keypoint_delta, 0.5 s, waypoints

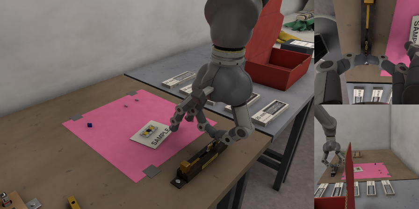R 130 333 445, 0 100 1, -72 -1 69, 0, tips 0 -13 158, 30 95 176, 0 8 160, -30 95 176. Base. Camera 379, 0 49 87, 100 0 0

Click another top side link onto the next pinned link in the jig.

R500504500t500513491i500500500m500479485r500500500 B500500500
